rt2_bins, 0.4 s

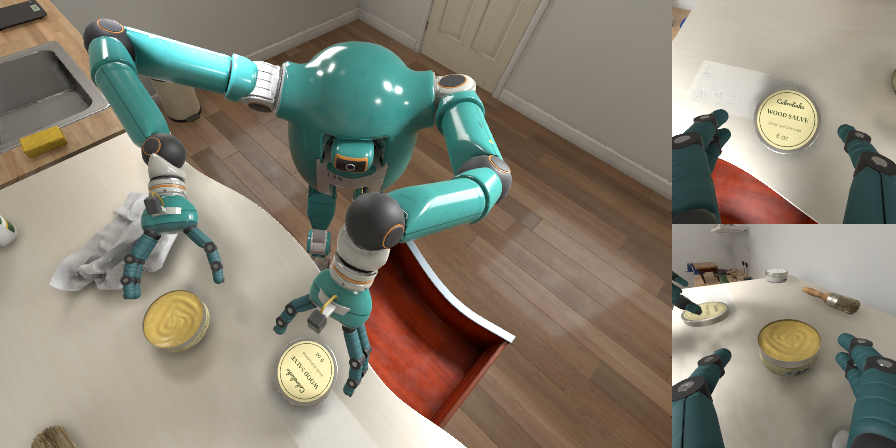R 555 -302 1166, 91 23 -34, 27 -96 6, 118, tips 0 -68 145, 12 67 147, -12 67 147. L 656 -59 1170, 51 -27 -82, -54 -84 -5, 121, tips 0 70 146, 12 -69 147, -12 -69 147. Camera 754 -46 1695, -53 1 -85, -4 100 4

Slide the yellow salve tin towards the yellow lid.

0 137 129 122 128 128 128 28 128 132 128 128 126 128 128 126 128 132 124 121 128 128 128 16 128 125 128 128 130 128 128 130 128
